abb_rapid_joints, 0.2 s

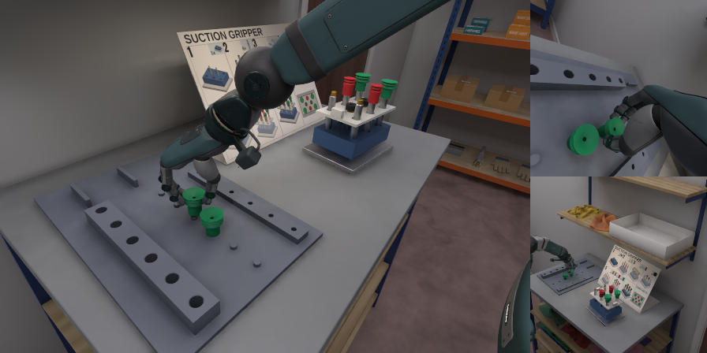R joints -28 26 101 15 -13, 589 289 56, 9 -11 -99, 78 62 0, 26, tips 15 24 124, 24 65 125, 6 67 125. Torso joints 480. Base. Camera 224 507 365, 57 -62 -54, -71 -70 5
MoveAbsJ [-28.0,26.4,101.1,14.8,-13.2], vmax, fine, tool0;
g_MoveTo 26.2;
Set_thumb [15.2,24.4,123.9];
Set_index [24.2,64.5,125.1];
Set_middle [5.8,66.7,124.9];
Set_torso [480.0];
Set_base [0.0,0.0,0.0];

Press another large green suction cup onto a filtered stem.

MoveAbsJ [-26.5,23.3,102.8,16.2,-13.2], vmax, fine, tool0;
g_MoveTo 11.4;
Set_thumb [18.1,49.2,116.4];
Set_index [22.1,51.6,121.1];
Set_middle [5.3,54.7,119.9];
